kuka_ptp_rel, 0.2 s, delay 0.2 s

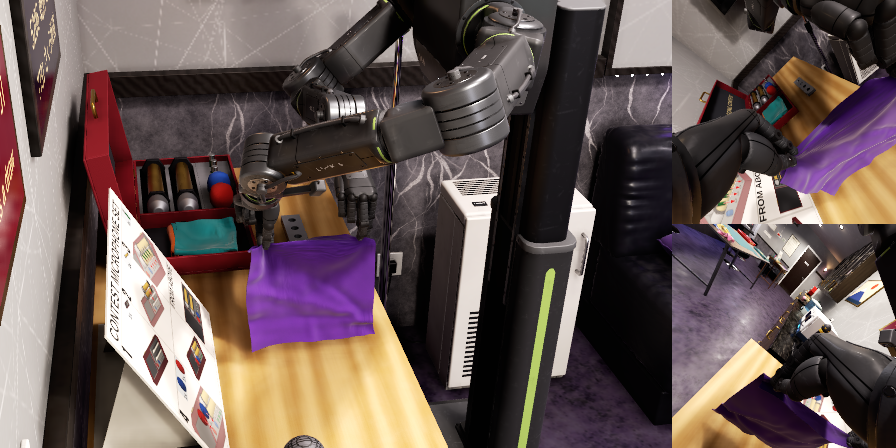R joints 51 -3 -81 100 49 -56 4, 300 253 217, 0 21 -98, -1 98 21, 0, tips 10 33 104, 18 33 102, 5 41 106, -9 36 47, -18 35 43. L joints 96 64 -119 98 129 -51 -76, 461 254 217, 0 0 -100, -2 100 0, 0, tips 13 -33 105, 21 -41 105, 5 -37 104, -9 -36 47, -18 -35 42. Torso joints 845. Base. Camera 612 1489 911, -18 -86 -47, -98 19 3

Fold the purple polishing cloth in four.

R: PTP_REL {A1 -0.80, A2 2.90, A3 -0.69, A4 2.09, A5 -0.30, A6 0.10, A7 -0.41}
R: GRIP(0.1)
L: PTP_REL {A1 -1.80, A2 -2.30, A3 -0.02, A4 0.33, A5 -0.90, A6 2.99, A7 1.53}
